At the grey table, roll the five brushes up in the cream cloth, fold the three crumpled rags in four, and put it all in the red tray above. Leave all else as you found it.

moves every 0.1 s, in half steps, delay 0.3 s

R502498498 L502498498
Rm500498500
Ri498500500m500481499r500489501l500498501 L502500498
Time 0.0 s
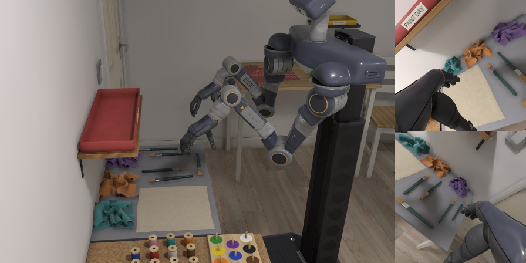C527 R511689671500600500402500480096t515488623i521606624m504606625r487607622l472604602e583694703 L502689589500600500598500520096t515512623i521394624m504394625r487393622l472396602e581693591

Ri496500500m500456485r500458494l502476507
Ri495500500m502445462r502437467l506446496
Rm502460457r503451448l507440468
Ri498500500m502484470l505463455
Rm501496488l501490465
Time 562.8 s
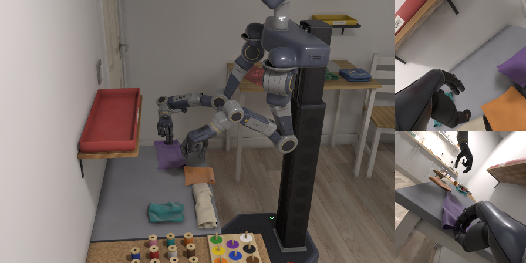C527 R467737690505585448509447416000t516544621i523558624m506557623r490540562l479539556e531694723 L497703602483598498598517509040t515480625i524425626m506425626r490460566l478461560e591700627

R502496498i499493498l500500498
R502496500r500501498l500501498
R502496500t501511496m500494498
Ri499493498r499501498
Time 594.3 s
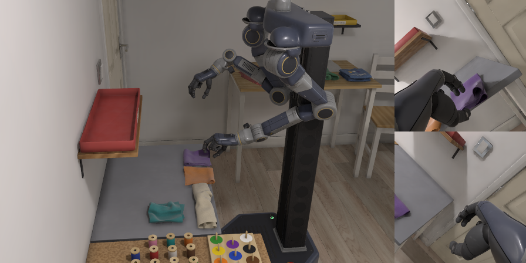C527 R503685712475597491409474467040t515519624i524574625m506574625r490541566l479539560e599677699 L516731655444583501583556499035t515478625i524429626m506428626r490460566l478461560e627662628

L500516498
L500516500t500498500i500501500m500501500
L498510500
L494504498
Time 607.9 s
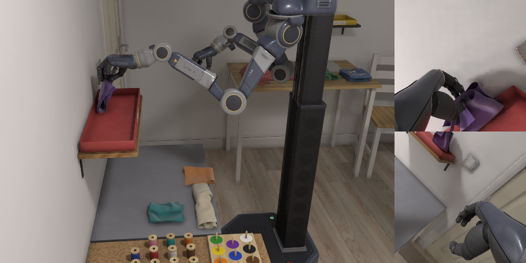C527 R502658712475597491409474466040t515519624i524574625m506574625r490541566l479539560e599650699 L418628605443582499582557501002t516458621i523441624m506442624r490457556l478458551e533643591

hold
hold
L504498502
hold
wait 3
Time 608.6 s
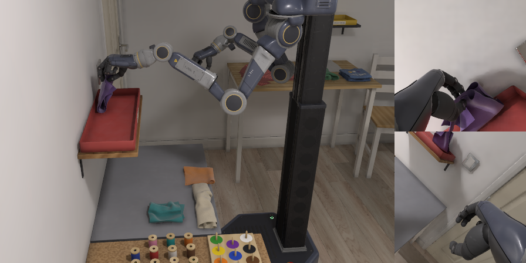C527 R502658712475597491409474466040t515519624i524574625m506574625r490541566l479539560e599650699 L418628605443582499582557501002t516458621i523441624m506442624r490457556l478458551e533643591

hold
hold
hold
L508504500500500502500
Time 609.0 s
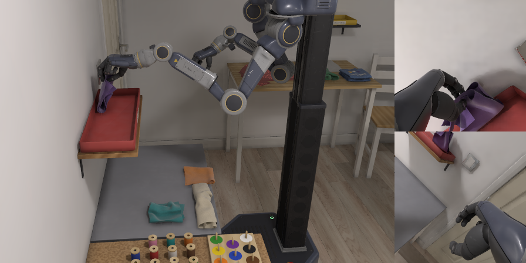C527 R502658712475597491409474466040t515519624i524574625m506574625r490541566l479539560e599650699 L418628605443582499582557501002t516458621i523441624m506442624r490457556l478458551e533643591

L512510502500500504500
L514514502500500506500
L516514500500500508500
L518516500500500508500
L522518502500500508500
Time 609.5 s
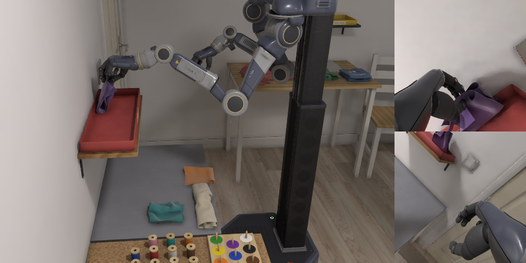C527 R502658712475597491409474466040t515519624i524574625m506574625r490541566l479539560e599650699 L419629606442582499582558501002t516458621i523441624m506442624r490457556l478458551e535644591

L524518502500500510500
L526516502500500510500
L524516502500500508500
L522516502500500508500
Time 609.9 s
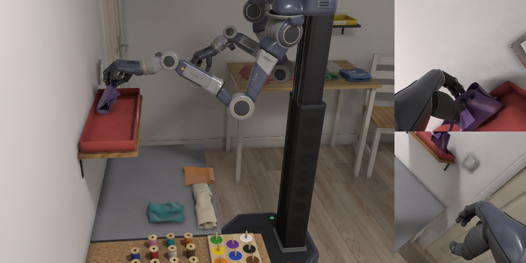C527 R502658712475597491409474466040t515519624i524574625m506574625r490541566l479539560e599650699 L423633606437577499577563501002t516458621i523441624m506442624r490457556l478458551e543650593

L520514502500500506500
L520514502500500504500
L520514502500500504500
L520512502500500504500
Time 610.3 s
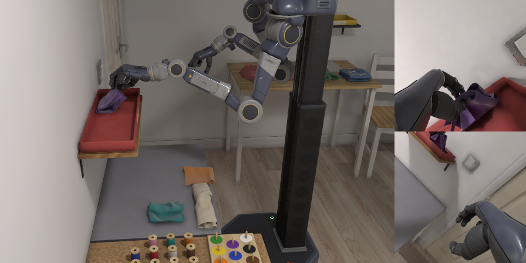C527 R502658712475597491409474466040t515519624i524574625m506574625r490541566l479539560e599650699 L428637606432573499573568501002t516458621i523441624m506442624r490457556l478458551e551654596

L512508500
L506502500
hold
hold
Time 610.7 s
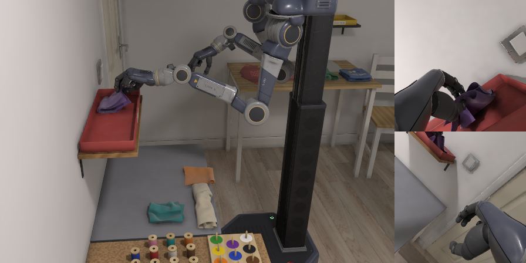C527 R502658712475597491409474466040t515519624i524574625m506574625r490541566l479539560e599650699 L431639607430571499571570501002t516458621i523441624m506442624r490457556l478458551e555655597

hold
hold
hold
hold
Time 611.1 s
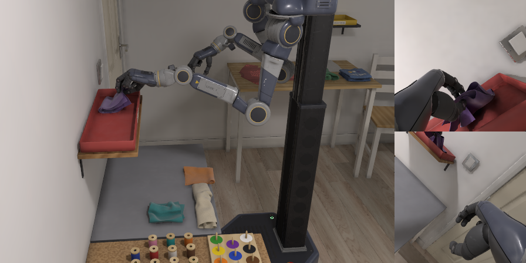C527 R502658712475597491409474466040t515519624i524574625m506574625r490541566l479539560e599650699 L431640607430571499571570501002t516458621i523441624m506442624r490457556l478458551e556655597

L504502500500500496500
L508506500500500488500
L510508500500502484500e490494484
L510508500500502484500
L510506498500502486500
L508506502500502486500
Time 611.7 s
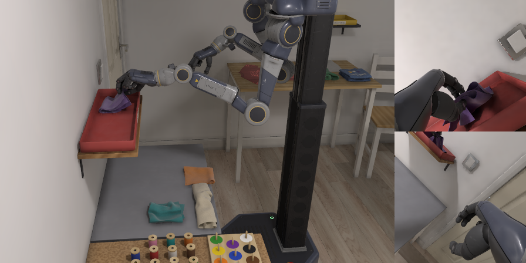C527 R502658712475597491409474466040t515519624i524574625m506574625r490541566l479539560e599650699 L432641607434575499575566501002t516458621i523441624m506442624r490457556l478458551e555655597

L506506506498502486500
L504506510498502486500
L502504510500502488500
L500504512500500488500
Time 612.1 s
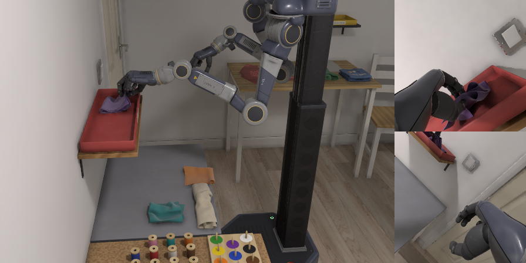C527 R502658712475597491409474466040t515519624i524574625m506574625r490541566l479539560e599650699 L434643607443582500582557500002t516458621i523441624m506442624r490457556l478458551e553654594

L500504514500500488500
L500504512500502488500
L498502512500502490500
L498502514500502492500
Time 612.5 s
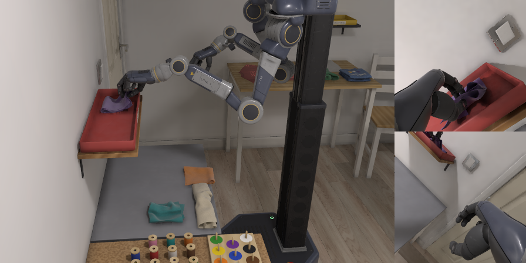C527 R502658712475597491409474466040t515519624i524574625m506574625r490541566l479539560e599650699 L434645610452588500588548499002t516458621i523441624m506442624r490457556l478458551e548652593

L500502516500502492500
L500504516500502492500
L498502516500504492500
L498500514500504492500
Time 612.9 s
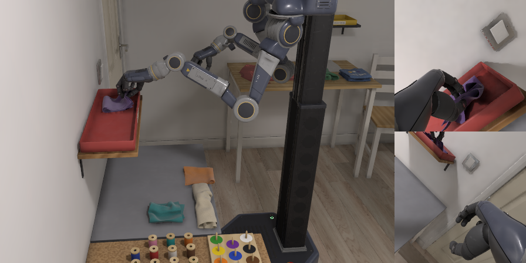C527 R502658712475597491409474466040t515519624i524574625m506574625r490541566l479539560e599650699 L434646612458591501591542498002t516458621i523441624m506442624r490457556l478458551e544650593

L498502514500502492500
L500502514500502494500
L502500510500502496500
hold
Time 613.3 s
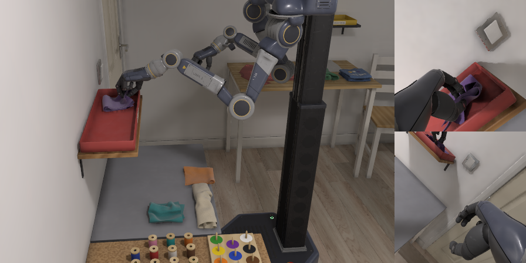C527 R502658712475597491409474466040t515519624i524574625m506574625r490541566l479539560e599650699 L433647615464593502593536496002t516458621i523441624m506442624r490457556l478458551e541648592

hold
hold
L502500504500498496500
L502502508500498492500
L500502510498498490500
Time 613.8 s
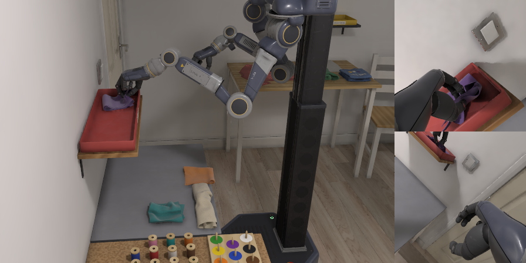C527 R502658712475597491409474466040t515519624i524574625m506574625r490541566l479539560e599650699 L433647617466594502594534495002t516458621i523441624m506442624r490457556l478458551e539647593

L502502512498498488500
L502502510500498490500
L502504506500496492500
L502502504500498494500
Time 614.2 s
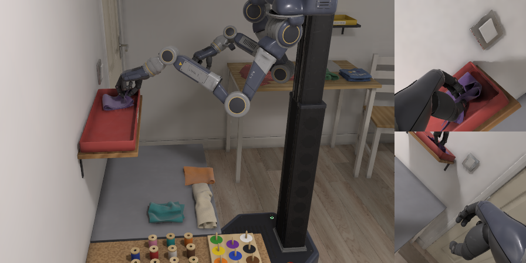C527 R502658712475597491409474466040t515519624i524574625m506574625r490541566l479539560e599650699 L433648618472596501596528496002t516458621i523441624m506442624r490457556l478458551e535645593

L502502504500498494500
L502502502
hold
hold
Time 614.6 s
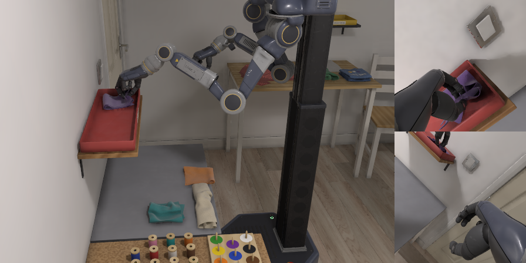C527 R502658712475597491409474466040t515519624i524574625m506574625r490541566l479539560e599650699 L433649620478598500598522498002t516459621i523441624m506442624r490457556l478458551e533644594

hold
L500498500
Lt500493498m500504499
L498498500t500495499i500504499m500503499
L498500500t500496499m500502499
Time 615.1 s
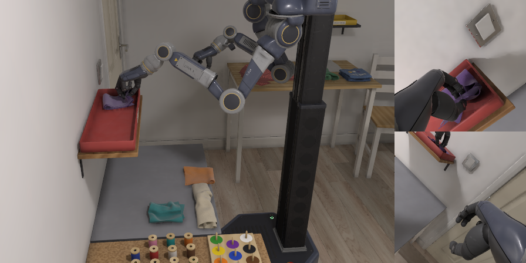C527 R502658712475597491409474466040t515519624i524574625m506574625r490541566l479539560e599650699 L433649620479598500598521499002t516459621i523441624m506442624r490457556l478458551e532643594

L498500502t500499500i500502500m500501500r500501502l500501501
Lt499506501i500498500m500497500r500502506l501501503
L498498500t499513502i500493500m500492501r500503506l501503506
Lt499511502i500495500m500494501r500501507l501502507
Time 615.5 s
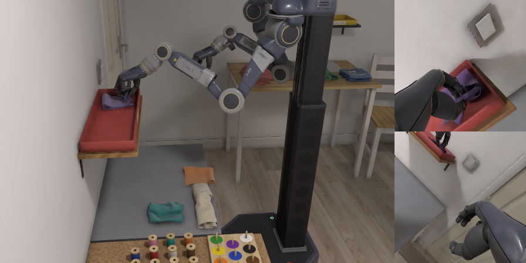C527 R502658712475597491409474466040t515519624i524574625m506574625r490541566l479539560e599650699 L433649620479598500598521499003t516459622i523441625m506442624r490458556l478458551e532643594

L498498500t500511501i500492501m500492501
Lr500499503
Ll500500501
Lr500500501
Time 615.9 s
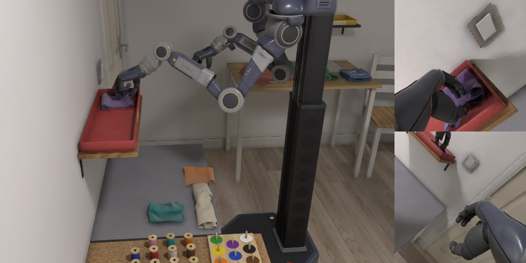C527 R502658712475597491409474466040t515519624i524574625m506574625r490541566l479539560e599650699 L432649620479598500598521499020t515471624i523436625m506435625r490460564l479461558e532643594

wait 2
L502490500
L504482500
L506476500
L506476500
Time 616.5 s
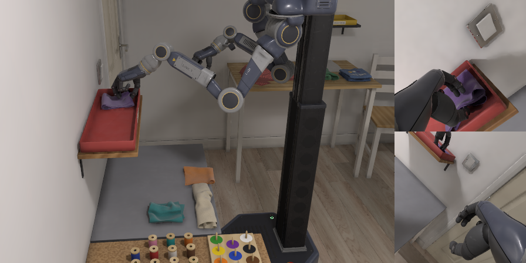C527 R502658712475597491409474466040t515519624i524574625m506574625r490541566l479539560e599650699 L431649620479598500598521499030t515476624i523431626m506431625r490460566l479461559e531642594

L506476500500500502500
L508476500500500504500
L508476500500500506500
L510476500500500506500
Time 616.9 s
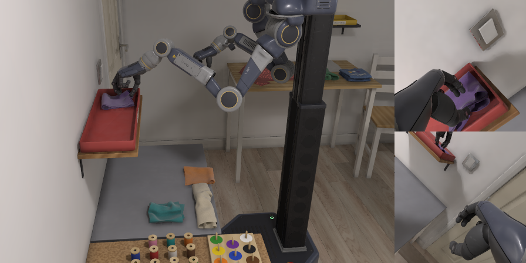C527 R502658712475597491409474466040t515519624i524574625m506574625r490541566l479539560e599650699 L432644620479598500598521498030t515476624i523431626m506431625r490460566l479461559e530641594

L512476498500500506500
L516476498500500506500t500501500i500499500m500499500
L522476496500502506500
L526476492500502504500i500499500m500499500
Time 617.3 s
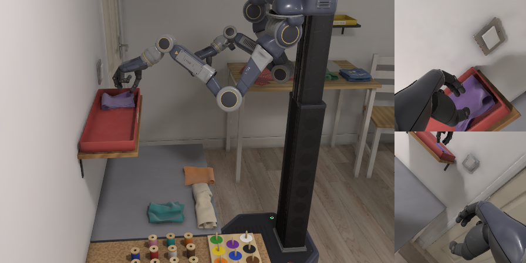C527 R502658712475597491409474466040t515519624i524574625m506574625r490541566l479539560e599650699 L433640620475597500597525498030t515476624i523431626m506431625r490460566l479461559e530641593

L532476490500502504500t500501500m500499500
L534476488500502504500t500502500i500498500m500499500
L536478488500502504500m500499500
L536478488500502504500m500498500
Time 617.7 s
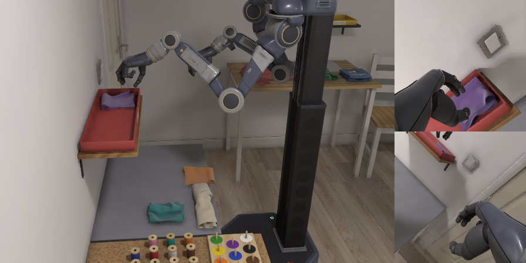C527 R502658712475597491409474466040t515519624i524574625m506574625r490541566l479539560e599650699 L437635619471596501596529498032t515476624i523430626m506430625r490460566l479461559e532643593

L538482490500502504500m500499500e516508488
L542486490500502502500t500501500i500499500m500499500
L548494492500504500500
L554500492t500502500i500499500m500499500
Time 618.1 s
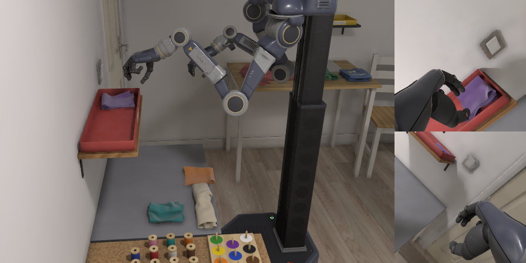C527 R502658712475597491409474466040t515519624i524574625m506574625r490541566l479539560e599650699 L445629616467595501594533496035t515478624i523428626m506428625r490460566l479461559e536645591

L558508492500502498500m500499500
L562512494500504496500t500502500i500499500m500498500
L562514494500504496500
L558514496500502496500
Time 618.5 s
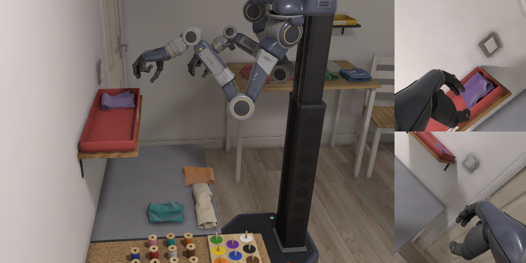C527 R502658712475597491409474466040t515519624i524574625m506574625r490541566l479539560e599650699 L454628615467594502594533494037t515479624i523427626m506427625r490460566l479461559e541648590

L536508498
hold
L502500500
hold
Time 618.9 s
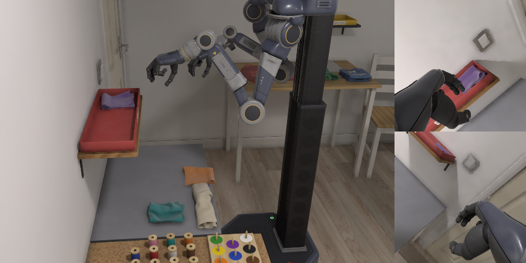C527 R502658712475597491409474466040t515519624i524574625m506574625r490541566l479539560e599650699 L467631613469595503595531492040t515481624i523426626m506425625r490460566l479461559e551653593

hold
hold
L526526502500500502500m500501500
L548554502t500499500
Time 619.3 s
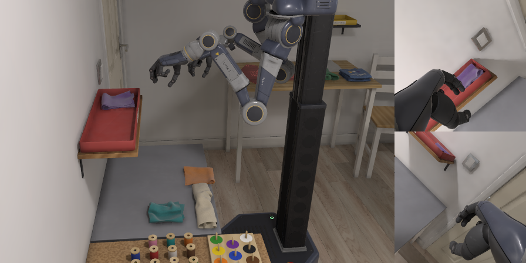C527 R502658712475597491409474466040t515519624i524574625m506574625r490541566l479539560e599650699 L469632613470595503595531492040t515481624i523426626m506425625r490460566l479461559e552653593

L558564502500498504500
L558562504500496504500i500501500
L556566506500496504500
L552572504500496504500
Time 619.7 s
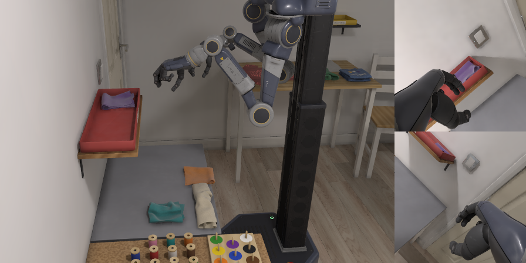C527 R502658712476597491409474466040t515519624i524574625m506574625r490541566l479539560e599650699 L475639613468595503595532493039t515480624i523426626m506426625r490460566l479461559e569658601

L550580504500496504500
L550586504500498506500t500499500m500501500
L550592506500498508500
L548594504500496508500i500501500
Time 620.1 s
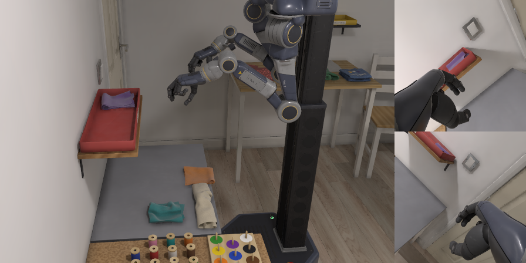C527 R502658712475597491409474467040t515519624i524574625m506574625r490541566l479539560e599650699 L485653614466594502594534495038t515480624i523427626m506426625r490460566l479461559e590657615

L548596504500496508500
L548596502500496508500
L546594502500496508500
L544592502500496510500
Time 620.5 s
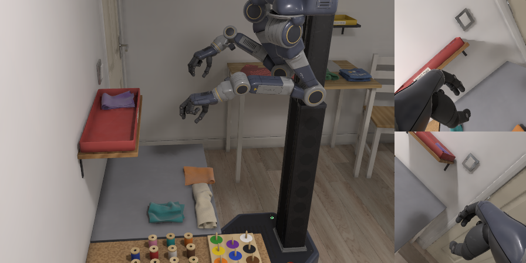C527 R502658712475597491409474466040t515519624i524574625m506574625r490541566l479539560e599650699 L495672615461592501592539497037t515479624i523427626m506427625r490460566l479461559e614646627

L544590502500496510500t500499500m500501500
L542588502500496508500t501500500i500501500
L538584502500496508500t500499500
L536582502498496510500
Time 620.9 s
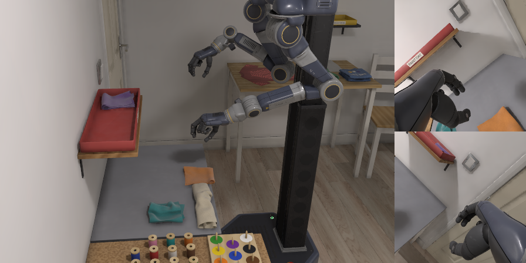C527 R502658712475597491409474466040t515519624i524574625m506574625r490541566l479539560e599650699 L507696616454589500589546500036t515479624i523428626m506427625r490460566l479461559e627639613

L534576504498498510500
L530570504500498508500
L522560502
L516550502500498504500e474518488
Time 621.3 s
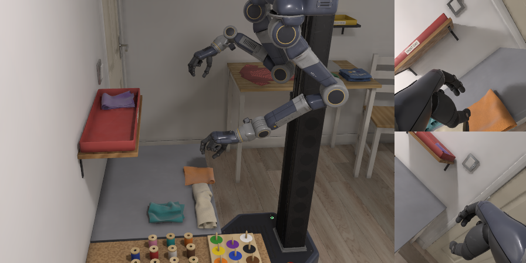C527 R503658712475597491409474466040t515519624i524574625m506574625r490541566l479539560e599650699 L515715616448586499586552502035t515478624i523429626m506428625r490460566l479461559e625640602

L510542502
L506536502500500502500
L504520502
L502506500
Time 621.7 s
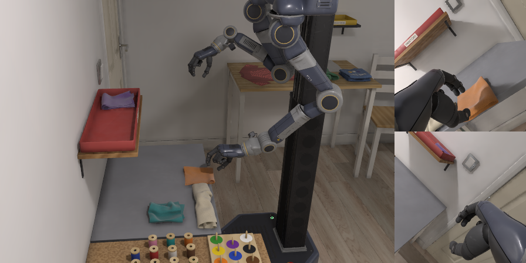C527 R503658712475597491409474466040t515519624i524574625m506574625r490541566l479539560e599650699 L519727617445583498583555503035t515478624i523429626m506428625r490460566l479461559e619644600

hold
hold
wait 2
L500502500
hold
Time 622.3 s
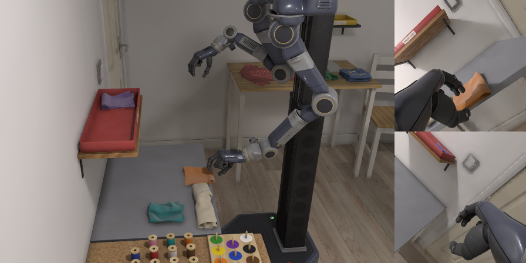C527 R503658712475597491409474466040t515519624i524574625m506574625r490541566l479539560e599650699 L520731617444583498583556503035t515478624i523429626m506428625r490460566l479461559e617646599

hold
L500500500
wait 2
L500506500i500499500
L500514500
L498516500
L498516500t500501500m500499500
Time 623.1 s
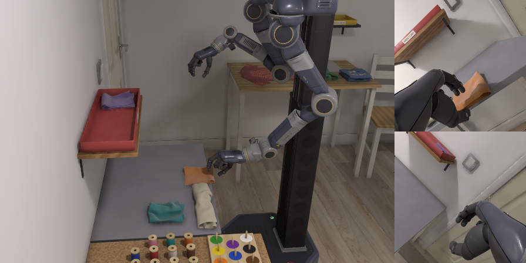C527 R502658712475597491409474466040t515519624i524574625m506574625r490541566l479539560e599650699 L520731617444583498583556503035t515478624i523429626m506428625r490460566l479461559e617646599

L498516500
L500516500t500499500i500501500m500501500
L496510500
L494504500t500497500i500502500m500503500
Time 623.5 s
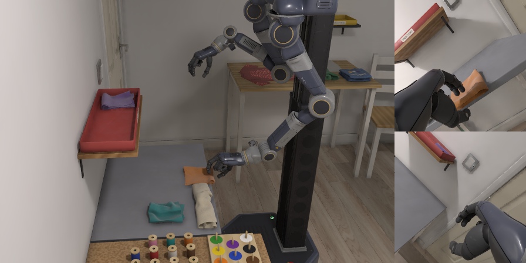C527 R502658712475597491409474466040t515519624i524574625m506574625r490541566l479539560e599650699 L519734617444583498583556503035t515478624i523428626m506428625r490460566l479461559e615648600

L492500500t500496499i500503499m500502499
L492500500t500498500i500502500m500502500
L492500500t500496500i500503500m500502500
L494500498t501491498i500505499m500504499r500500497l500499498
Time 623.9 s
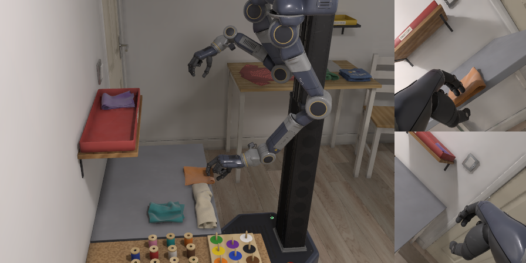C527 R502658712475597491409474466040t515519624i524574625m506574625r490541566l479539560e599650699 L518737617444583498583556503033t515477624i523429626m506429625r490460566l479461559e612649600

L496500498t500499500i500502500m500501500r499500500l500499500
Lt500503500i500498500r500500501l500500501
Lt499505502m500498501
Lt500503501i500499500m500499500
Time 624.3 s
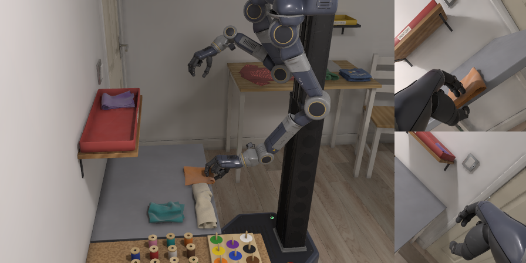C527 R502658712475597491409474466040t515519624i524574625m506574625r490541566l479539560e599650699 L517737617444583498583556503024t515472624i523433625m506432625r490460565l479461559e611649600

L502498500t500495499i500504499m500503499r500500499l500500499
Lt500496500i500503500m500503500r499500500l501500500
L500498500t500496499i501500500m500501500r500500499
L500496502t501492498i500502499m500502499r500500498l500500499
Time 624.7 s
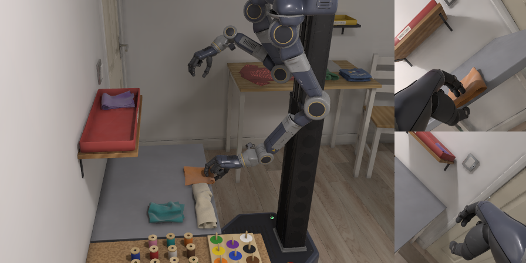C527 R502658712475597491409474466040t515519624i524574625m506574625r490541566l479539560e599650699 L516737617444583498583556503026t515474624i523433625m506432625r490460566l478461560e611649600

Lt501486496i499506499m500506498r500500497l500500497
L502498500t501486496i499507499m500507498r500500497l501500497
L502498500i499505499r500500497l501499497
L502498500t500493498i500504499m500504499r500500497
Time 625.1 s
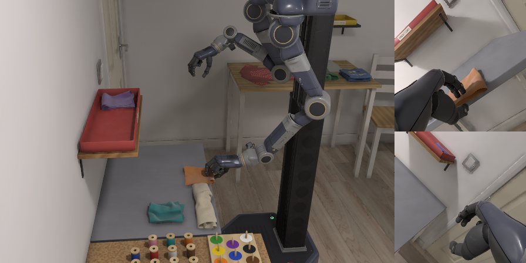C527 R502658712475597491409474466040t515519624i524574625m506574625r490541566l479539560e599650699 L516736617444583498583556503013t516464622i523436624m506436624r490460564l479461558e612649600

L502498500i500504499m500504499r500500497l500500498
L502496500t500495499r500500497l500500498
Lt500494498i499505499l500500498
L502498500i499505499m499504499r500499498l500499498
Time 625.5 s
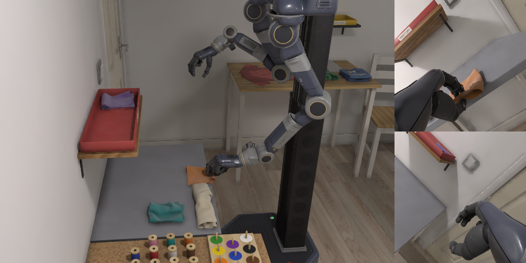C527 R502658712475597491409474466040t515519624i524574625m506574625r490541566l479539560e599650699 L517736617444583498583556503002t516457621i523440624m506440623r490460560l479460555e612649600

Lt500493498i499506499m499505499r500499498l500499498
Li499506498
Lm500505498r500499499l500499499
Lt501492497i499507498m500506498l500499499
Lr500499499
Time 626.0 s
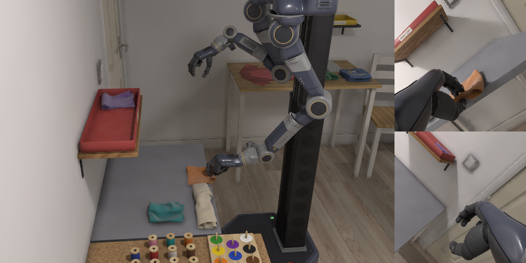C527 R502658712475597491409474466040t515519624i524574625m506574625r490541566l479539560e599650699 L517735617444583498583556503002t516457621i523440625m506441624r490459557l478459552e613649600

Lr499499499
Lt501491497r499499499
hold
Lr500499500
Li499508498
Lm500506497
L500498500i499508497
L498488500500500502500t501490496m500507497
L496478500500500506500
L494472502500500506500
L492470502500500506500
L492470502500500506500
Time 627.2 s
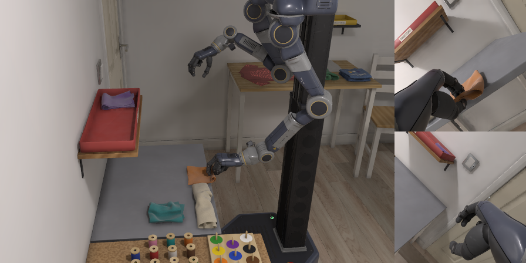C527 R502658712475597491409474466040t515519624i524574625m506574625r490541566l479539560e599650699 L517734617444583498583556503001t516457622i523441625m506442624r490457556l478458551e613648600

L492470500500500508500
L490466500500500508500
L486462502500500510500
L486460502498500510500
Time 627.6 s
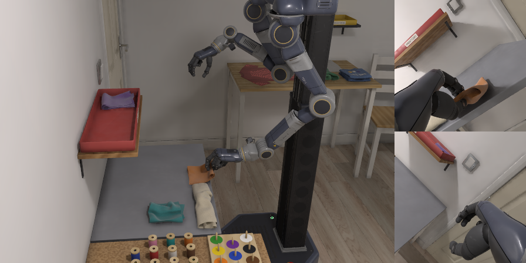C527 R502658712475597491409474466040t515519624i524574625m506574625r490541566l479539560e599650699 L515728617440580498580560503000t516457622i523441625m507442624r490457556l478458551e616647600

L486458500498500510500
L484456500500500510500
L484456500500500510500
L484454500500500508500
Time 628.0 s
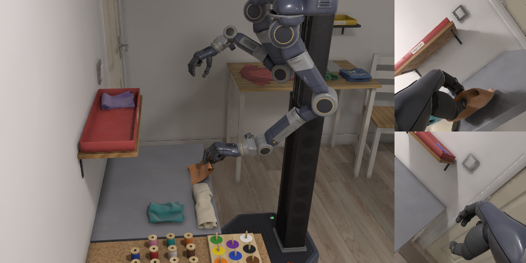C527 R502658712475597491409474466040t515519624i524574625m506574625r490541566l479539560e599650699 L512720617435576498576565502000t516457622i523441625m507442624r490457556l478458551e618646600

L484450498500500508500
L484448496500502510500
L484448496500502510500e504494484
L482448496500502510500e504494486
